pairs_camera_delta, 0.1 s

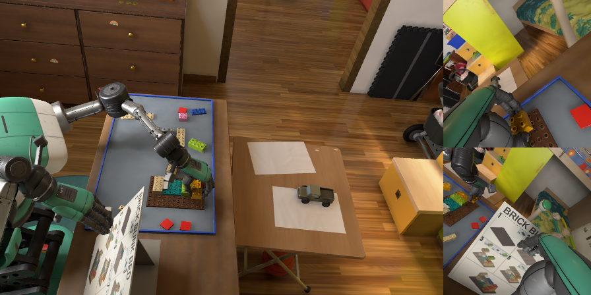R -329 171 893, -12 70 71, 99 6 10, 96, tips 15 -12 123, 21 106 124, 4 106 125, -13 107 122, -28 104 102. L -80 145 1229, -12 69 71, -99 -8 -9, 27, tips 15 -25 124, 24 -67 126, 6 -67 125, -10 -43 56, -22 -42 51. Base. Camera 1821, 11 -70 -71

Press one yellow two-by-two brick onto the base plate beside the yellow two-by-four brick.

L: position x=-4 y=+3 z=+3 rotation rx=-0.1 ry=+0.4 rz=-0.1 grip=-15 thumb thumb_x=+1 thumb_y=-11 thumb_z=-3 index index_x=-1 index_y=+6 index_z=-1 middle middle_x=+0 middle_y=+5 middle_z=-2 ring ring_x=+0 ring_y=+0 ring_z=+0 little little_x=+1 little_y=+0 little_z=+0 | base forward=+0 left=+0 turn_left=+0.0
